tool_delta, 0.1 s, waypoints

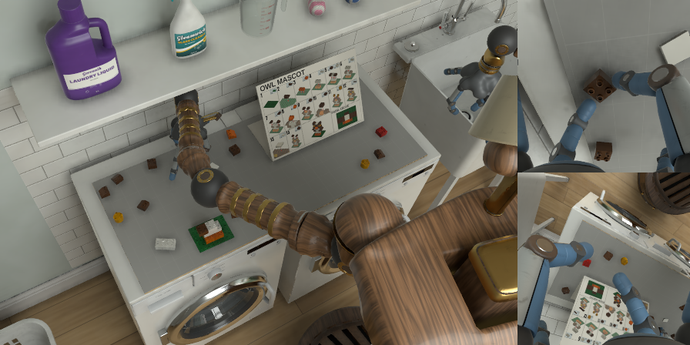R 720 1290 1132, 0 100 0, -97 0 -25, 44, tips 0 -32 179, 146 0 158, 0 32 179, -146 0 158. L -166 1638 1192, 0 100 0, 93 0 -38, 38, tips 0 28 178, 140 0 163, 0 -29 179, -146 0 158. Base. Camera 1674, 4 83 56, 100 -5 0

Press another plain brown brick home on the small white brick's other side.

R500500500500500500499i501500499m500500500r499500499 L500500502500500499490t500494500i506500494m500506500r500500500 B500500500
